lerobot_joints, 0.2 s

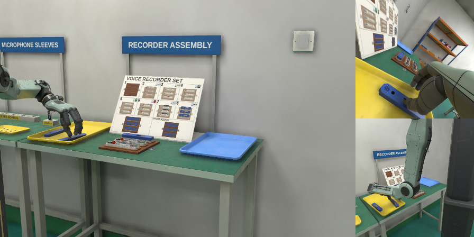R joints 7 4 80 -51 -108 111, 390 -220 43, -18 -27 -95, -52 -79 32, 34, tips 22 31 148, 31 84 150, 8 84 150, -13 48 79. Torso joints 781. Base. Camera -1119 -633 399, 98 -3 -19, -3 -100 1
{"j1.pos": 7.2, "j2.pos": 4.2, "j3.pos": 79.9, "j4.pos": -51.2, "j5.pos": -107.8, "j6.pos": 110.6, "grip.pos": 29, "thumb_x.pos": 21.8, "thumb_y.pos": 31.0, "thumb_z.pos": 148.5, "index_x.pos": 30.5, "index_y.pos": 83.6, "index_z.pos": 149.9, "middle_x.pos": 8.2, "middle_y.pos": 84.0, "middle_z.pos": 149.9, "ring_x.pos": -13.3, "ring_y.pos": 48.3, "ring_z.pos": 79.4, "t1.pos": 781.1, "forward.pos": 0.0, "left.pos": 0.0, "turn_left.pos": 0.0}

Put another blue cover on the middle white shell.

{"j1.pos": 7.4, "j2.pos": 4.0, "j3.pos": 81.4, "j4.pos": -50.9, "j5.pos": -108.4, "j6.pos": 109.5, "grip.pos": 42, "thumb_x.pos": 20.4, "thumb_y.pos": 16.8, "thumb_z.pos": 149.7, "index_x.pos": 30.5, "index_y.pos": 83.6, "index_z.pos": 149.9, "middle_x.pos": 8.2, "middle_y.pos": 84.0, "middle_z.pos": 149.9, "ring_x.pos": -13.3, "ring_y.pos": 49.1, "ring_z.pos": 79.1, "t1.pos": 780.9, "forward.pos": 0.0, "left.pos": 0.0, "turn_left.pos": 0.0}
